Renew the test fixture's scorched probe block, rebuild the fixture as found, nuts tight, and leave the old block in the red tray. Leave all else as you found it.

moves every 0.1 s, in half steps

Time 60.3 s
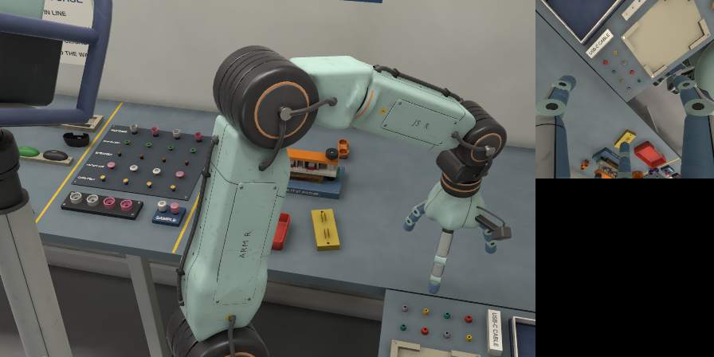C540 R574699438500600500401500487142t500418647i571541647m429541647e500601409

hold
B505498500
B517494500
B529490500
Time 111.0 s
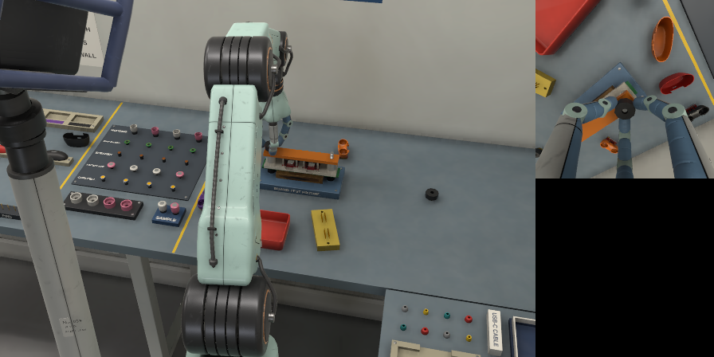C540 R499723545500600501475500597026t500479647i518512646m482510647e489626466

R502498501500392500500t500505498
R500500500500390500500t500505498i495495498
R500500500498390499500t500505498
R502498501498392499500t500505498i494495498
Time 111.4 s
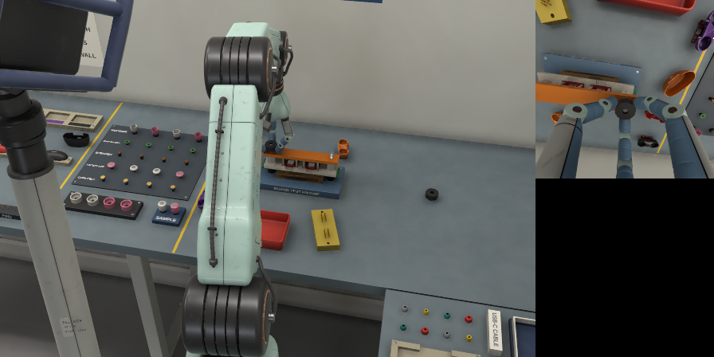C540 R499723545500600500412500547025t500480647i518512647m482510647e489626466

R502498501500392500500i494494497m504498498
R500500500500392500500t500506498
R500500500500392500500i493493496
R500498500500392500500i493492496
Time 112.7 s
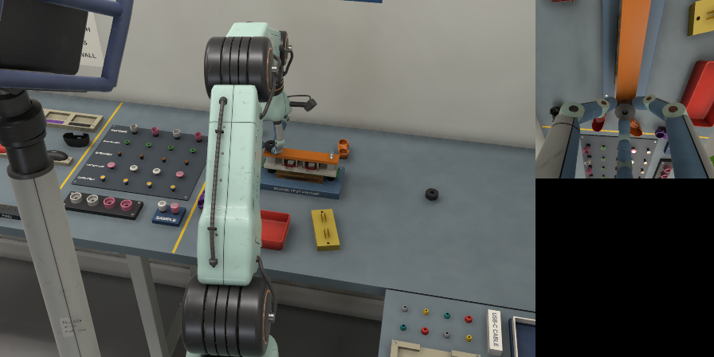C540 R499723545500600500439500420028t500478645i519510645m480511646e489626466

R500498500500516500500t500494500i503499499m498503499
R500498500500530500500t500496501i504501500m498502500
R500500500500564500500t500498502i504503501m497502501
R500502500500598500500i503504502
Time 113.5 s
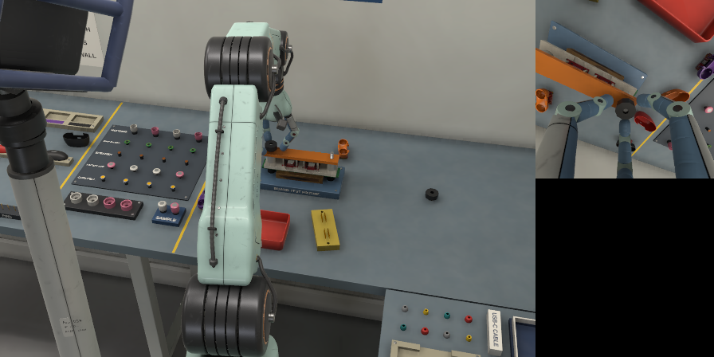C540 R499723545500600500406500533039t500473647i524514647m476514647e489626466

R498500499500616500500
R499500502500618500500
R499500502500616500500
R500500500500616500500
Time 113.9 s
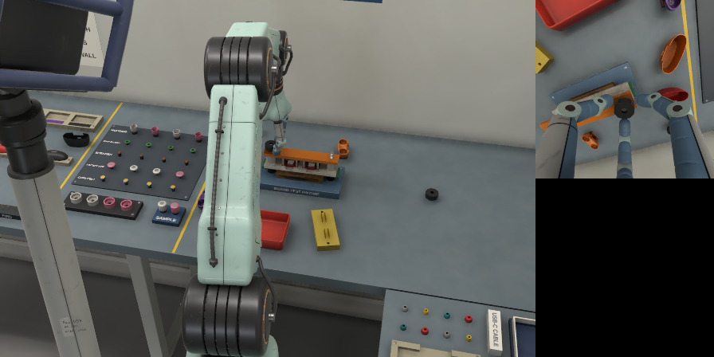C540 R498723546500600500467500594039t500473647i524514647m476514647e489626466

R501500498500618500500
R500500500500618500500
R500500500500618500500
R500500500500616500500
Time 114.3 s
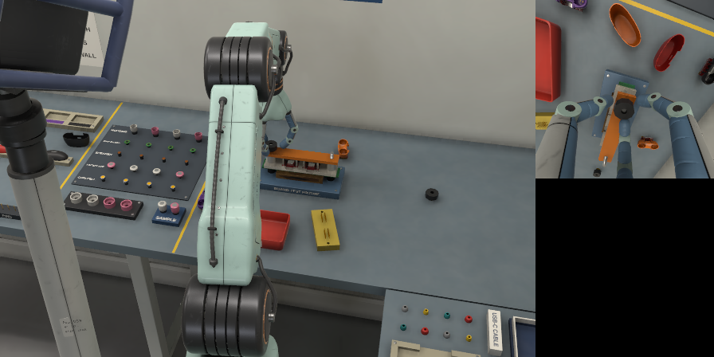C540 R498723545500600500553500585039t500473647i524514647m476514647e489626466

R500500500500616500500
R500500500500618500500
R500500500500618500500
R500500500500616500500
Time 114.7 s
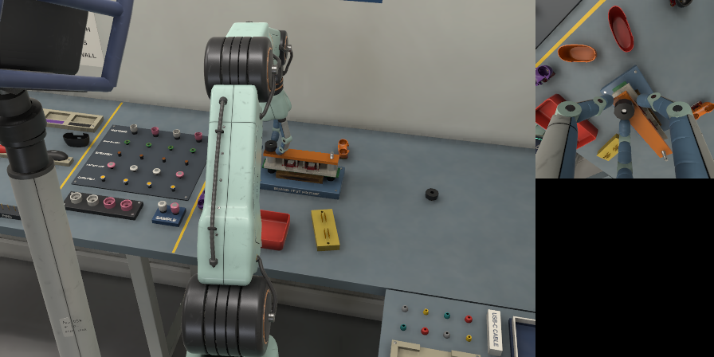C540 R498723545500600500599500512039t500473647i524514647m476514647e489626466

R500500500500616500500
R500500500501616498500
R500500500501616498500
R500500500500616500500
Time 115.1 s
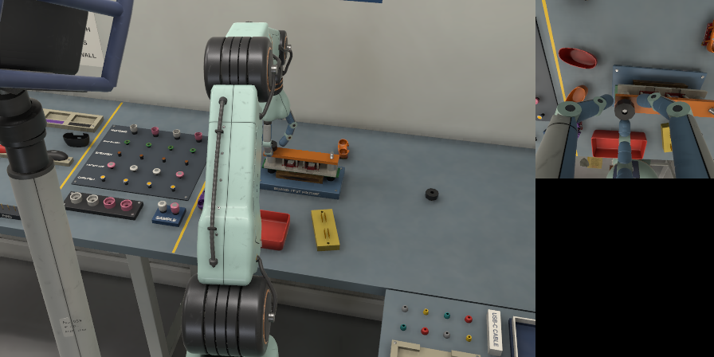C540 R498723545500600500571500430039t500473647i524514647m476514647e489626466

R500500500500618500500
R500500500500608500500
R500500500500566500500
R500500500500524500500
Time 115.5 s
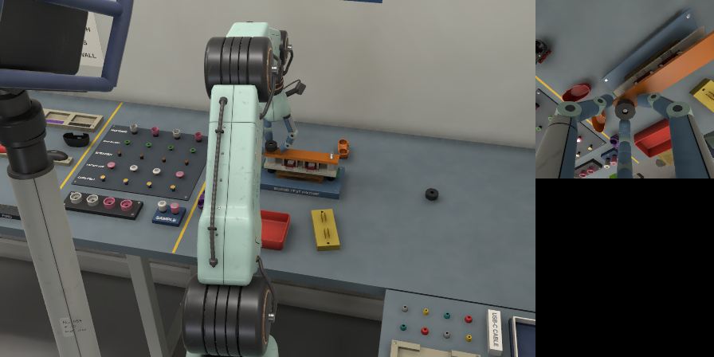C540 R499723545500600500516500401039t500473647i524514647m476514647e489626466

hold
hold
R500500500500498500500t500505500i495497500m504497500
R500500500500494500500
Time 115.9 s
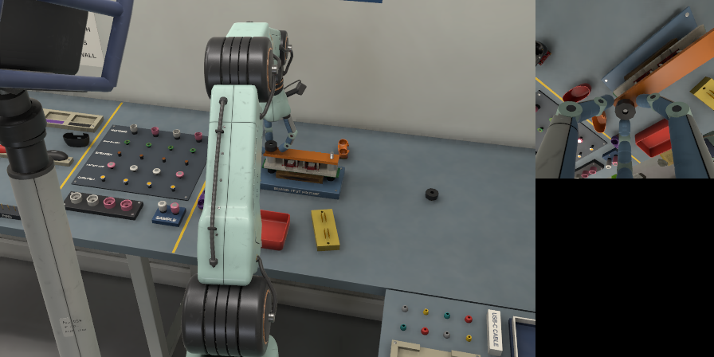C540 R498723546500600500516500401035t500475647i522513647m478513647e489626466

R500500500500486500500t500505500m505497500
R500500500500472500500t500501500m501500500
R500500500500436500500t500510496i487492494m513493494
R500500500500402500500t500521490i475485485m526486485
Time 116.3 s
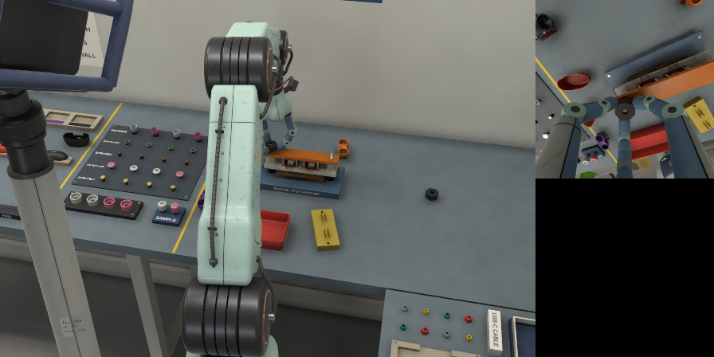C540 R498723545500600500550500414025t500480646i518511646m482510646e489626466

R500500500500386500500t500526486i469482478m531482478
R500498500500382500500t500523487i471482479m530484479
R500498500500382500500t500521489i474483482m528486482
R500498500500382500500t500519490i477483484m526488484
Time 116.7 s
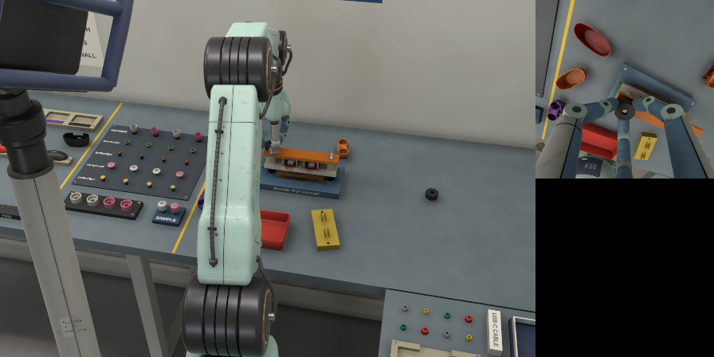C540 R498723545500600500599500485022t500481646i516511646m482508646e489626466

R502498501500382500500t500518491i479484486m525489486
R502498501499382502500t500517491i480484486m524490486
R502498501499382502500t500517492i480485487m523491487
R502498501500382500500t500516492
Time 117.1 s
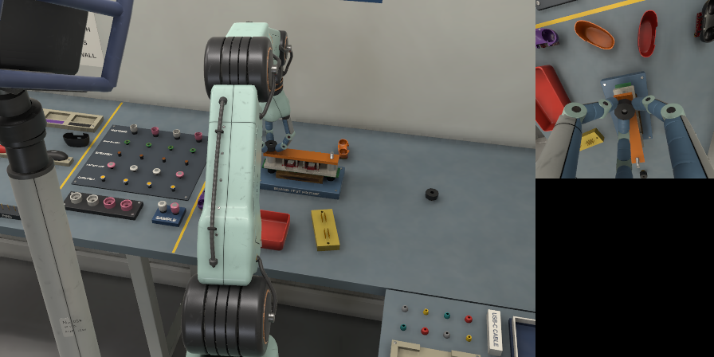C540 R498723545500600500574500568023t500481646i517510646m482509646e489626466

R502498501500382500500i480486488m522491488
R502498501500382500500i481486488
R501498502500382500500m521492489
R499498502500382500500t500516492i481487488
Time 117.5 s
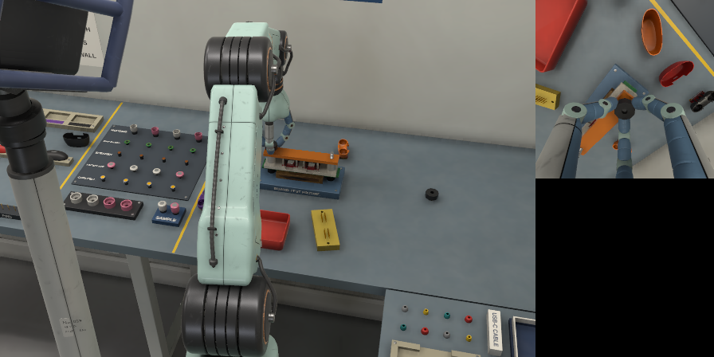C540 R499723545500600500493500600023t500480646i517510646m483509645e489626466

R499498502500380500500m520492489
R500498500500382500500
R500498500500382500500
R499498502500384500500
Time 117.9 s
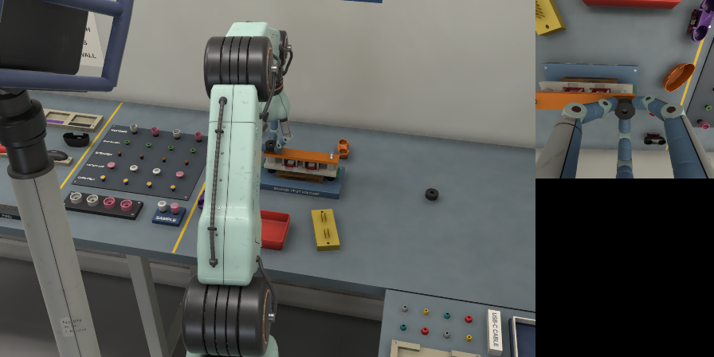C540 R499723545500600500417500556023t500481646i518510646m483509645e489626466

R499498502500384500500
R500498500500382500500
R500498500500382500500
R500498500500382500500
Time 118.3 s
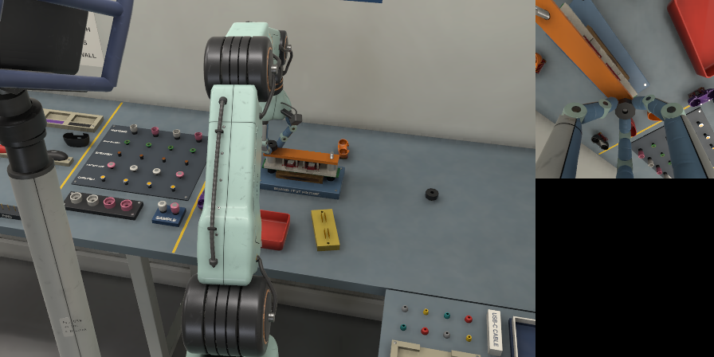C540 R498722545500600500404500471023t500481646i518510646m484510645e489626466

R500498500500382500500i479487487m519490489
R500498500500392500500
R500498500500432500500
R500498500500476500500
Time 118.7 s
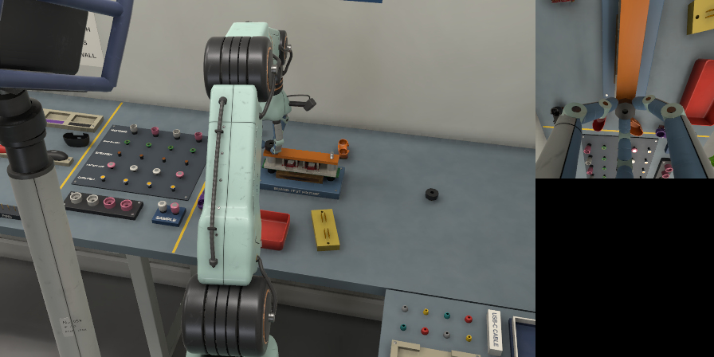C540 R498722545500600500440500420023t500481646i518510646m483509645e489626466

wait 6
R502496501
hold
hold
R500498500500502500500t500508496i489492494m511495495
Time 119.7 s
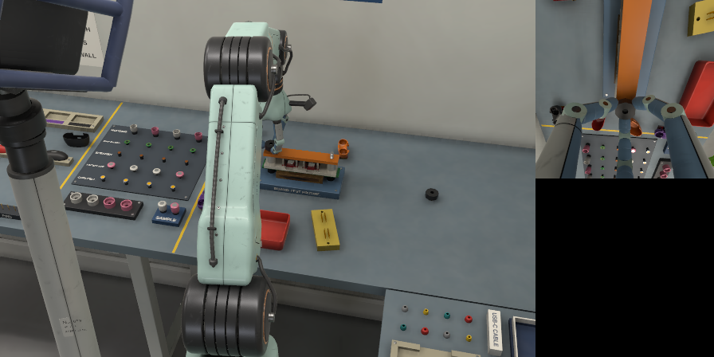C540 R498722545500600500441500420023t500481646i518510646m483510646e489626466

R500498500500506500500t500499500i499500500m501500500
R500498500500516500500t500498500i502501500m498501500
R500498500500530500500t500496500i503502500m496502500
R500498500500566500500t500495500i504503500m495502500
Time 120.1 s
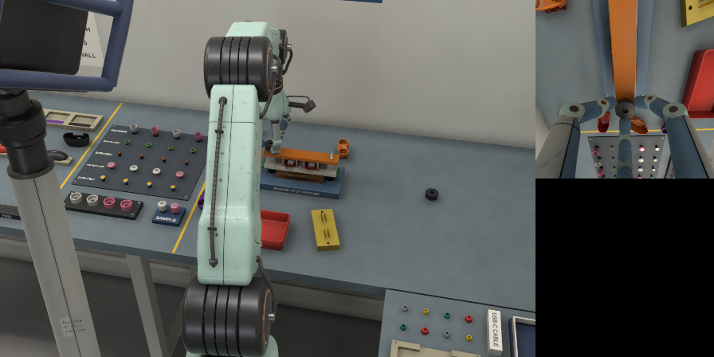C540 R498722545500600500426500433030t500477646i520512646m481512646e489626466

R500500500500600500500t500494500i504503500m495502500
R500500500500612500500i503502500
R500502500500616500500
R500500500500616500500
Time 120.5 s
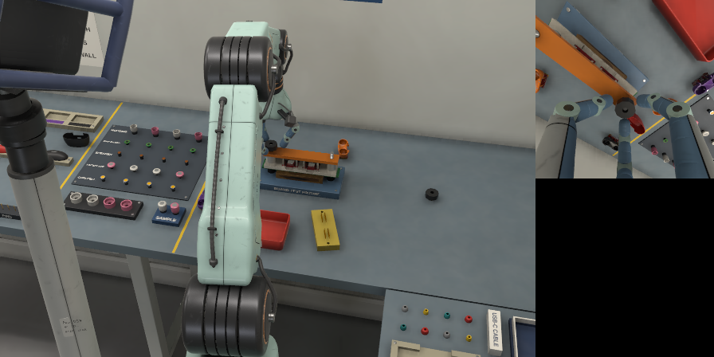C540 R498722546500600500401500512039t500472646i524514646m476513646e489626466

R501500498500618500500
R500500500500618500500
R500500500500618500500
R500500500500618500500
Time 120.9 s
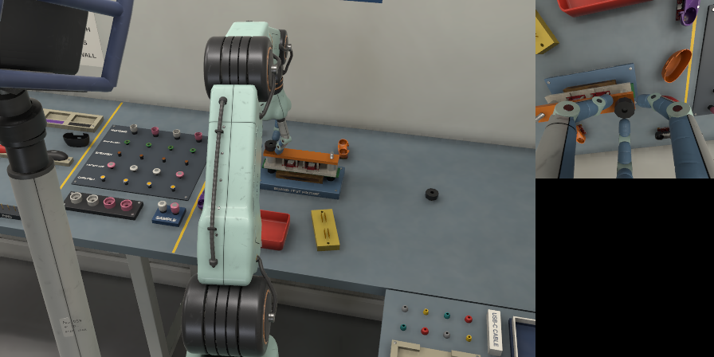C540 R498722545500600500447500585039t500472646i524514646m476513646e489626466

R500500500500616500500
R500500500500616500500
R500500500500616500500
R500500500500618500500
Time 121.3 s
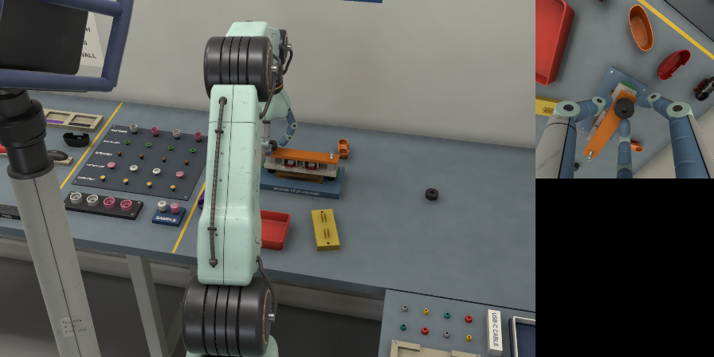C540 R498722545500600500533500594039t500472646i524514646m476513646e489626466

R500500500500618500500
R500500500500618500500
R500500500500616500500
R500500500500616500500
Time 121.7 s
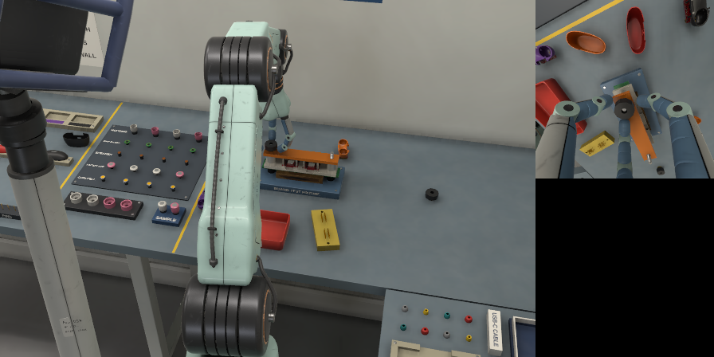C540 R498722545500600500594500533039t500472646i524514646m476513646e489626466

R500500500500616500500
R500500500501616498500
R500500500501618498500
R500500500500616500500
